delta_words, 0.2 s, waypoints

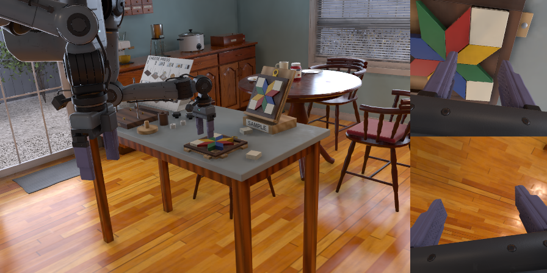R -244 327 783, 0 100 0, 27 0 96, 94. L -35 552 1586, 0 100 0, -64 0 77, 56. Base. Camera 607, -2 34 94, 100 7 0

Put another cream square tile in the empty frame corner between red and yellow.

R right 0 L right 40 up 1 away 28 cw 4 open 1
